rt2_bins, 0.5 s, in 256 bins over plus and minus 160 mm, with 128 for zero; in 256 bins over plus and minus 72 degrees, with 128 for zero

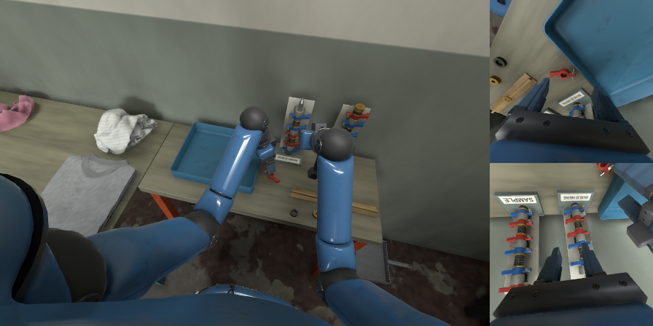R 613 -65 207, 69 15 -71, -22 98 0, 39. L 577 58 91, 14 -18 -97, 79 62 0, 81. Base. Camera 100 17 756, 56 13 -82, 23 -97 0

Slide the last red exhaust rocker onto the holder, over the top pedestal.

0 76 58 60 128 128 173 150 124 104 104 144 141 129 35 128 128 128
